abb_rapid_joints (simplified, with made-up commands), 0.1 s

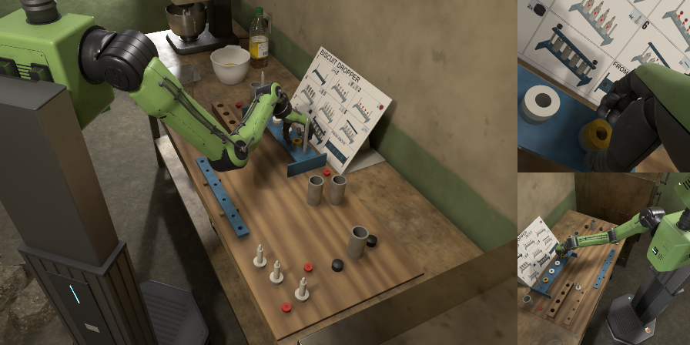R joints 12 32 86 -78 50, 504 -459 95, -7 -5 -100, 61 -79 0, 43, tips 15 17 124, 23 76 125, 7 76 125, -11 42 62. Torso joints 887. Base. Camera -633 -687 969, 71 23 -66, 31 -95 0
MoveAbsJ [12.1,31.7,85.7,-77.9,49.7], v10, fine, tool0;
g_MoveTo 43.5;
Set_thumb [14.7,17.5,124.1];
Set_index [23.5,75.6,125.2];
Set_middle [6.6,76.2,125.4];
Set_ring [-10.7,41.7,61.6];
Set_torso [886.9];
Set_base [0.0,0.0,0.0];

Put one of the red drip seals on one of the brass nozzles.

MoveAbsJ [12.4,32.0,86.7,-79.5,50.1], v80, fine, tool0;
g_MoveTo 39.9;
Set_thumb [15.2,21.5,124.1];
Set_index [23.4,75.7,125.2];
Set_middle [6.6,74.2,125.4];
Set_ring [-9.7,40.5,65.0];
